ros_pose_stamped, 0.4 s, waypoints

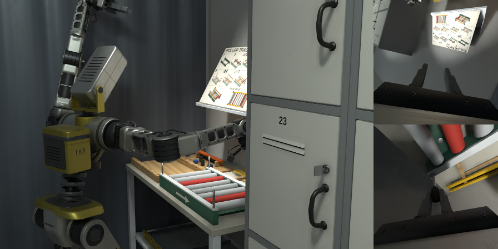R 293 -685 130, 36 -37 -86, 73 69 1, 19. L 312 45 757, 40 -87 -28, 88 45 -13, 41. Camera -979 -1347 551, 76 62 -16, 63 -77 -1
right_pose: {position: {x: 0.2929, y: -0.6854, z: 0.1304}, orientation: {x: 0.383, y: 0.884, z: -0.104, w: 0.248}}
right_gripper: {position: 0.0190}
left_pose: {position: {x: 0.3116, y: 0.0445, z: 0.7573}, orientation: {x: 0.384, y: 0.703, z: -0.356, w: 0.482}}
left_gripper: {position: 0.0407}

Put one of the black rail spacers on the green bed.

right_pose: {position: {x: 0.2926, y: -0.6856, z: 0.1224}, orientation: {x: 0.383, y: 0.883, z: -0.109, w: 0.248}}
right_gripper: {position: 0.0000}
left_pose: {position: {x: 0.3117, y: 0.0433, z: 0.7573}, orientation: {x: 0.385, y: 0.703, z: -0.356, w: 0.481}}
